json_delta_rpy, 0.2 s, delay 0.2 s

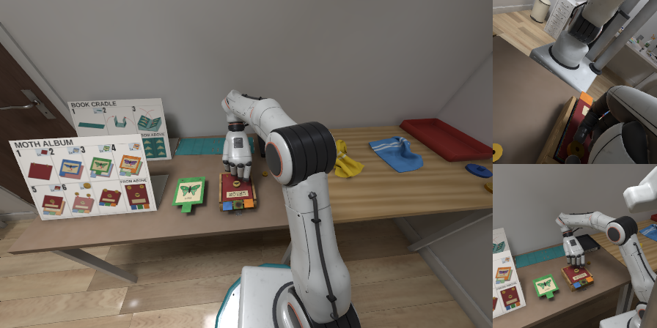R 496 198 58, 0 -1 -100, -99 -13 0, 7, tips 24 46 154, 25 87 155, 9 62 99, -14 57 89, -30 56 80. Base. Camera 23 162 594, 71 4 -70, 6 -100 0

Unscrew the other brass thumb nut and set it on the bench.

{"arm": {"position": {"x": -1.5, "y": -1.2, "z": -0.2}, "rotation": {"roll": 0.0, "pitch": 0.2, "yaw": 23.1}, "grip": 0.00, "middle": {"middle_x": 0.1, "middle_y": 0.2, "middle_z": -2.2}, "ring": {"ring_x": -1.0, "ring_y": 0.4, "ring_z": -2.4}, "little": {"little_x": -0.4, "little_y": 1.0, "little_z": -2.6}}}
